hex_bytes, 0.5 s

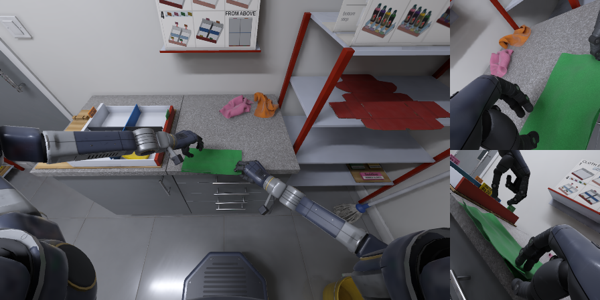R 63 628 366, -48 73 48, -52 -68 52, 17, tips 15 30 125, 24 61 126, 6 62 126, -10 40 66, -21 39 59. L -125 553 423, 13 98 15, -65 20 -73, 27, tips 15 -26 124, 24 -68 125, 6 -68 125, -10 -40 66, -22 -39 59. Base. Head 0 52. Camera 636, 0 79 61, 100 0 0

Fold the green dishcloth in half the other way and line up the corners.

802813803800800800FFF80287580180279780380079A802800800800800800800800800800800800800B79800800800800800800800800800800800800800800800800800800800800
